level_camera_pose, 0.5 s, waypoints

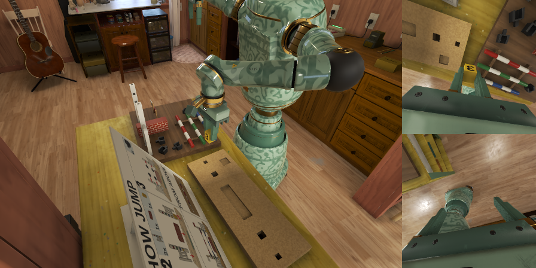R -31 273 1147, 0 100 0, -32 0 95, 110. L 28 466 541, -1 100 1, -55 -1 84, 25. Base. Camera 559, 0 65 76, 100 1 0
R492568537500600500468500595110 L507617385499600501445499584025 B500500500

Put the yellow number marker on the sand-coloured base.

L518622371500600500451500587000
